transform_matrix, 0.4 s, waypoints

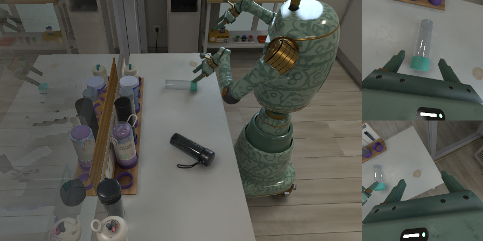R 479 -357 264, 69 12 -71, 17 -99 -1, 92. L 492 -10 104, 67 20 -72, 29 -96 0, 87. Base. Camera 91 1280 1074, 25 -67 -70, -93 -37 2
right matrix: 0.706 0.168 0.688 0.479 0.113 -0.986 0.125 -0.357 0.699 -0.010 -0.715 0.264; gripper: 0.092
left matrix: 0.686 0.293 0.666 0.492 0.214 -0.956 0.200 -0.010 0.695 0.005 -0.719 0.104; gripper: 0.087
base: 0.000 0.000 0.000

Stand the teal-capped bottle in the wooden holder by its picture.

right matrix: 0.706 0.168 0.688 0.479 0.113 -0.986 0.125 -0.357 0.699 -0.010 -0.715 0.263
left matrix: 0.687 0.297 0.663 0.504 0.213 -0.955 0.207 -0.009 0.694 -0.001 -0.720 0.026
